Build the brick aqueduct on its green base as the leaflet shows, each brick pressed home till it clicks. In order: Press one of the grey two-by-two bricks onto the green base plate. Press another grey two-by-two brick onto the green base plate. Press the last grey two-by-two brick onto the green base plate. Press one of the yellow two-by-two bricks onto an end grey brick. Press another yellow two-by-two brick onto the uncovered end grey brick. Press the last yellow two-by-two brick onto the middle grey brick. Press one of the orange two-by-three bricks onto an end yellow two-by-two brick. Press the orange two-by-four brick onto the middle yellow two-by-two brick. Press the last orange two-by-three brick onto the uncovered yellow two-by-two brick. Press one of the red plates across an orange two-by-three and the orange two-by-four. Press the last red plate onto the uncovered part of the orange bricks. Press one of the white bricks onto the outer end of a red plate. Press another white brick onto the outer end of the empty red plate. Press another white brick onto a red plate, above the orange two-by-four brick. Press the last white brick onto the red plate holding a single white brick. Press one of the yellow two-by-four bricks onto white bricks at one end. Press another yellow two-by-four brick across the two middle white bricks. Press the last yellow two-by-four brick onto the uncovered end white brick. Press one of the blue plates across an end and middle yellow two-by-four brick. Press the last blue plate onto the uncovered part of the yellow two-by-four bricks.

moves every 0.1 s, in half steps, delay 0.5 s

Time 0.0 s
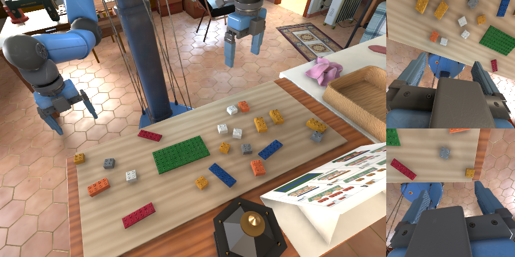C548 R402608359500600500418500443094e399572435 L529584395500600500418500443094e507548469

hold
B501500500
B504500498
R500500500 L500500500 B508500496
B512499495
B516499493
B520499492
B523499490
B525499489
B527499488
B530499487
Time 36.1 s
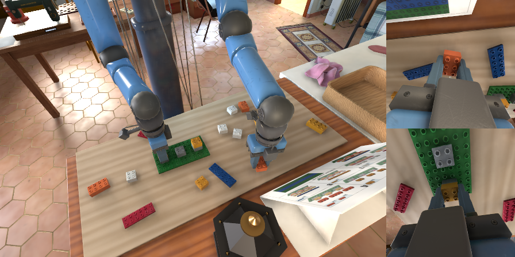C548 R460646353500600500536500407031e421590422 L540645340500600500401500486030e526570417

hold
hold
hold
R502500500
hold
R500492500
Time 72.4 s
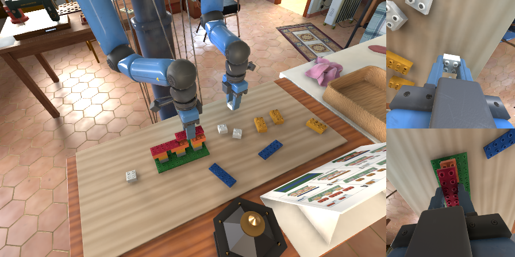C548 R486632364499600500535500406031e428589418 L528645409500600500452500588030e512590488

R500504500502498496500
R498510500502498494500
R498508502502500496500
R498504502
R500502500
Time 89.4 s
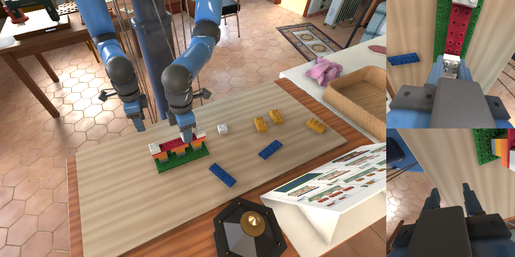C548 R440635380500600500518500402048e406588451 L482634362500600500463500593030e504583438

L500516502
hold
L500508502
L500504502
L500502502
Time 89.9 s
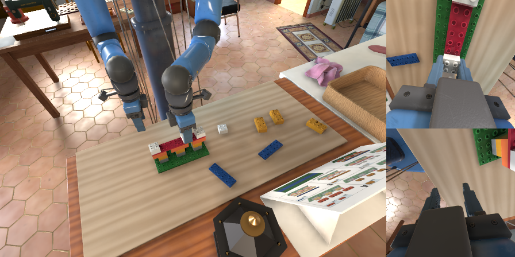C548 R440635380500600500518500402048e406588451 L482635362500600499463501593030e504583438

hold
hold
L500502502502500500518
hold
hold
hold
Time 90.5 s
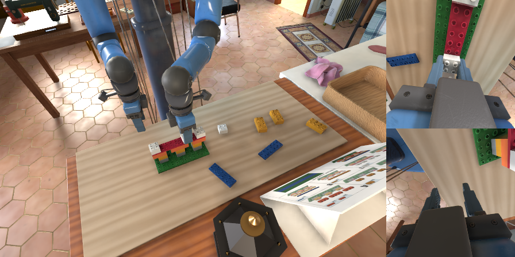C548 R440635380500600500518500402048e406588451 L482635362501600500463500593030e504583439

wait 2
L500494500
L500482500
L504470500
L510462501500496500500
R504496500 L530466504500486500500
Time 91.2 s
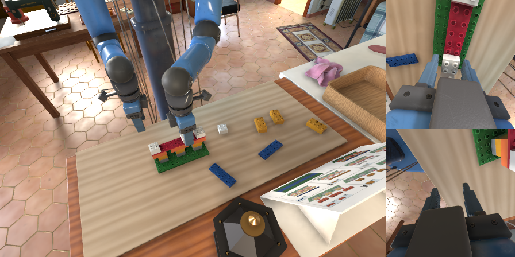C548 R440635380500600500518500402048e406588451 L482635362500600501463500593048e504583438

R512490501 L555478510500476500500
R534480503 L583490514500464500500
R562472503 L605498518500454500500
R592468505 L617502521500448500500
R618468507 L621502519500448500500
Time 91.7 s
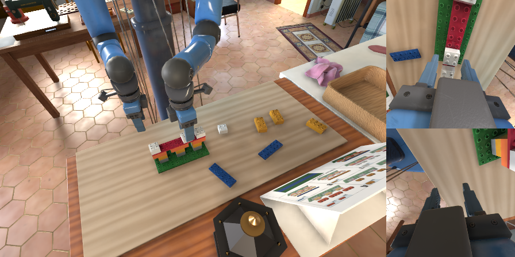C548 R440635380500600500518500402048e406588451 L484628362500600500461500592048e504583438

R630472506 L623504520500448500500
R634482506 L621508519500446498500
R636494509 L621512519500446498500
R636502509 L621518519500448498500
R628512506 L623524522500448500500
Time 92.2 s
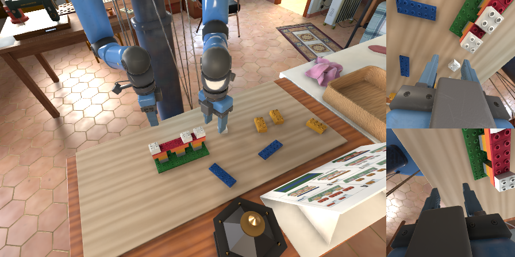C548 R457629381499600500518500402048e406589442 L510627367500600500428500569048e512586444

R618524505 L623526522500446500500
R598536506 L621526519500446498500
R572544504 L621528519500448498500
R546548502 L621530519500448498500
R524548500 L619530519500448498500
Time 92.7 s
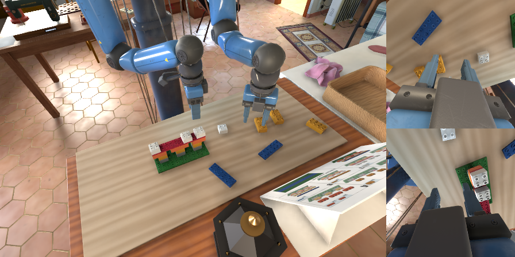C548 R494626383499600500518500402048e426590423 L544630372499600500403499525048e521587448

R508544499 L613528519500450498500
R502540500 L605526516500454498500
R500532500 L587522513498462498500
R498522500 L565518509498472498500
R498512500 L542514505500482498500
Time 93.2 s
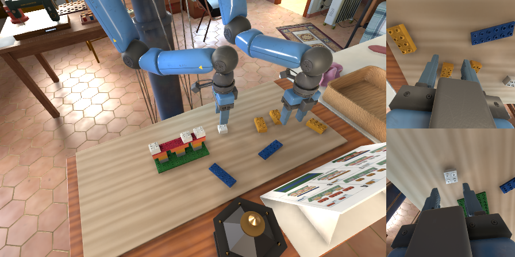C548 R515637384499600500518500402048e442586417 L578638378499600500403499474048e533584445

L520508502500490498500
L508504501
hold
L500500500500500500500
hold
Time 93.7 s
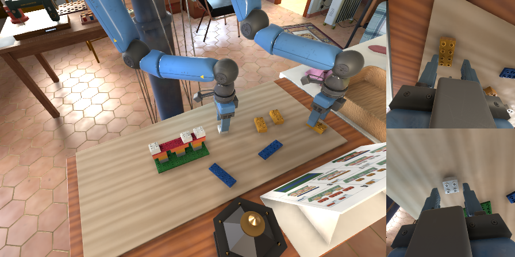C548 R515646384500600500518500402048e443586417 L602645382500600500419499442048e546578440

hold
R500504498 L500504500
R502512498 L500510498
R502520498 L500520498
R500526500 L500526500
R500522500 L498524500
R500516500 L498516500
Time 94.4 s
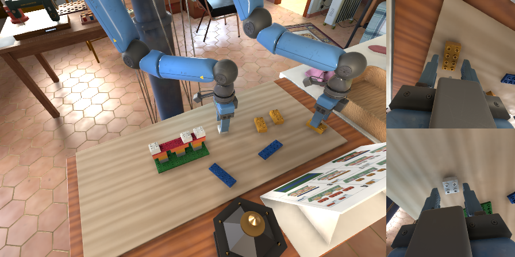C548 R515646384500600500518500402048e443586417 L603646382500600500421500439048e548577439

R500508500 L500508500
L500502502
hold
R500500500500500500460 L500498500500500500460
R500500500500500500460 L500500500500500500460
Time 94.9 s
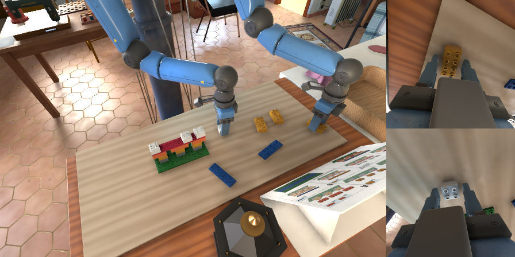C548 R515651384500600500518500402048e443586417 L603651382500600500421500439048e549576438

R500498500500500500460 L500500500500500500460
L498500500500500500460
R500500502500500500460
R500500502500500500469
hold
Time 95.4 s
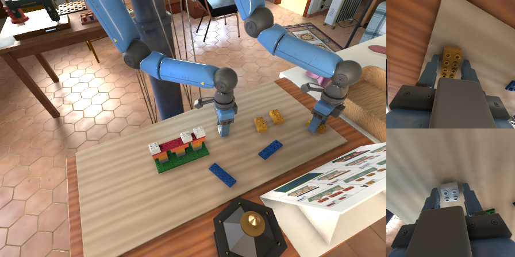C548 R515653384500600500518500402048e443586417 L603652382500600500421500439047e549576438

R500500500
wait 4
R500498500 L500498500
R500492500 L500492500
R500484500 L500484502
R500476500 L500474502
R500470500 L500468500
R498474500 L500472500
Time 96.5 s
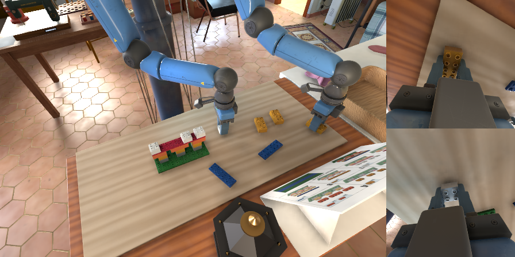C548 R516653384500600500518500402030e443586417 L603653382500600500421500439030e549576438

R498482500 L500482500
R500490500 L500492500
hold
hold
L500498500
